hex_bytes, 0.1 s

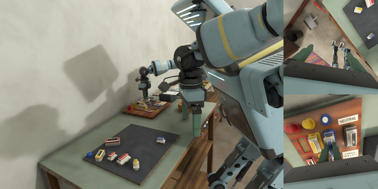R -7 448 1343, 0 100 0, 55 0 83, 14. L 132 271 517, 0 100 0, -2 0 100, 110. Base. Camera 539, -3 30 95, 100 9 0

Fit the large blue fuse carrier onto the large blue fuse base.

7FE7FB810800800800FFF800800800800800800000800800800
